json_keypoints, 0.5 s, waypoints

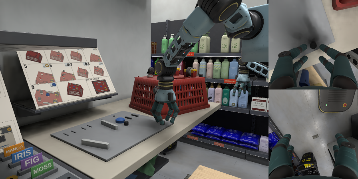R 333 -301 47, 0 0 -100, 0 100 0, 112, tips 19 -66 131, 19 66 131, -19 66 131, -19 -66 131. L 204 492 36, 0 0 -100, -13 -99 0, 31, tips 19 24 131, 19 -23 131, -19 -24 131, -19 24 131. Base. Camera -417 1023 303, 84 -51 -17, -52 -85 0
{"right": {"points": [333.7, -300.8, 166.8, 333.5, -366.7, 46.8, 333.5, -235.0, 46.8], "thumb": [18.6, -65.9, 131.2], "index": [18.6, 65.7, 131.2], "middle": [-18.6, 65.7, 131.2], "ring": [-18.6, -65.7, 131.2]}, "left": {"points": [204.4, 492.1, 156.0, 200.7, 466.7, 36.1, 207.4, 517.2, 36.0], "thumb": [18.7, 23.6, 131.3], "index": [18.6, -23.4, 131.3], "middle": [-18.6, -23.8, 131.2], "ring": [-18.6, 23.8, 130.8]}, "base": [0.0, 0.0, 0.000]}

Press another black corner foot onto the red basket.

{"right": {"points": [333.4, -300.8, 166.8, 333.3, -366.8, 46.9, 333.3, -235.1, 46.7]}, "left": {"points": [203.7, 492.0, 145.8, 200.7, 470.0, 25.8, 206.5, 514.0, 25.8], "thumb": [18.7, 17.6, 131.3], "index": [18.6, -17.4, 131.3], "middle": [-18.6, -17.8, 131.2], "ring": [-18.6, 18.8, 130.8]}}
